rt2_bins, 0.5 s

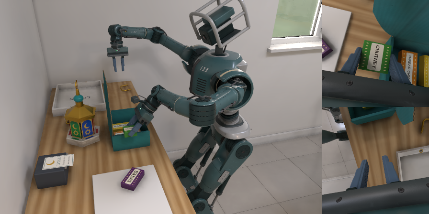R 496 -257 271, -1 19 -98, 100 7 0, 30. L 490 169 133, 65 5 -76, 6 -100 -1, 54. Base. Camera 571 1170 754, -19 -87 -45, -98 21 0

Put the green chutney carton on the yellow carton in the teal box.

0 128 128 128 128 128 128 186 134 35 126 127 128 128 141 128 128 128
